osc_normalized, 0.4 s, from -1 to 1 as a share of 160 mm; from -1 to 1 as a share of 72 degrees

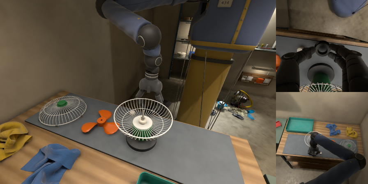R 617 -298 66, -1 1 -100, -14 99 1, 39, tips 0 -31 176, 15 30 178, -15 31 178. Base. Camera 1147 -139 490, -79 -34 -51, -41 91 4

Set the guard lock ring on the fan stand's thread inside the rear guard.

[-0.006, -0.002, 0.536, 0.001, 0.001, 0.004, 0.68, 0.000, 0.000, 0.000, 0.000, 0.000, 0.000, 0.000, 0.000, 0.000, 0.000, 0.000, 0.000]
